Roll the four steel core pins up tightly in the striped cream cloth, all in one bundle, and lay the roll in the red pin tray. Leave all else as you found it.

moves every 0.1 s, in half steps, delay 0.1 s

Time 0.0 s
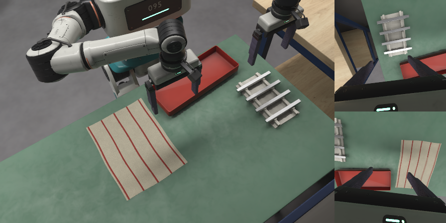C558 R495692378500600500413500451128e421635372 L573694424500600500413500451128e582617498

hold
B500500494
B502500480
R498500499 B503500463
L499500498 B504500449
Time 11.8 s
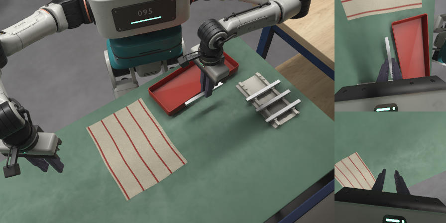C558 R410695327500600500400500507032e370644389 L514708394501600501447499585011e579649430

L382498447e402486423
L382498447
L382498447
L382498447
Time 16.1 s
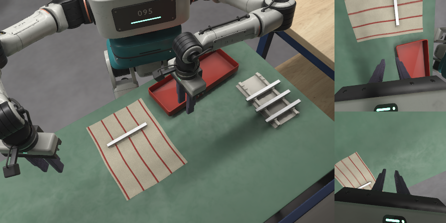C558 R410695328500600500400500507032e370644389 L513708387499600499447500585038e574649425

L626502539e585510586
L624504541
L624502541
L624502539
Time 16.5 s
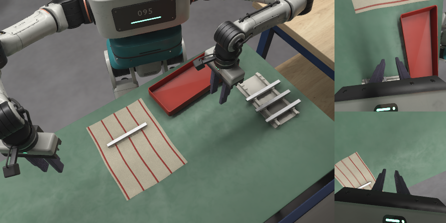C558 R410695328500600500400500507032e370644389 L537708395499600500447500585038e592652446

L622502538
L620502539e537518594
L614502538e526514587
L593500530e517510570
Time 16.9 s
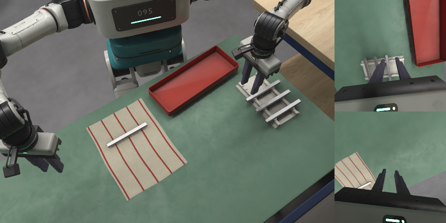C558 R410695328500600500400500507032e370644389 L566708404499600500447499585038e600657467

L567500520501502498500
L535504510
L512506503
hold
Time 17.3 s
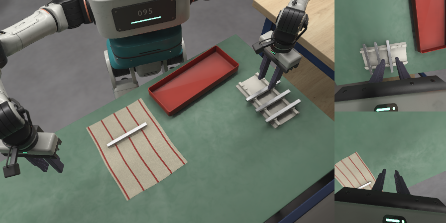C558 R409695328500600500400500507032e370644389 L572709406499600500448500585038e602658473

hold
hold
L507524504
L515546506500498500500
L511556505
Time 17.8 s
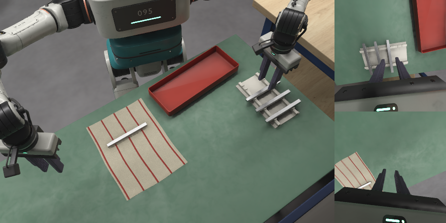C558 R409695327500600500400500507032e370644389 L573713407500600500447500585038e602660475

L504552501
L500532500
hold
L500500500
